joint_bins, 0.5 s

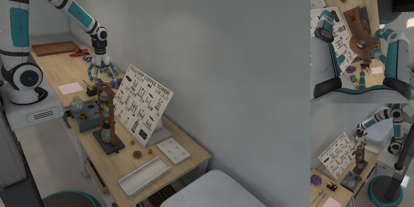R joints -15 4 129 0 46 -94, 439 99 478, 1 0 -100, -32 95 -1, 155, tips 0 -99 142, 58 -19 147, 36 50 147, -57 77 144, -59 -19 147. Torso joints 882. Base. Camera 20 -925 1012, 52 66 -54, 81 -59 6

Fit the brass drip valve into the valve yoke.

121 128 129 128 128 135 222 128 140 131 124 130 128 126 125 128 134 121 131 132 129 128 128 128 128 128
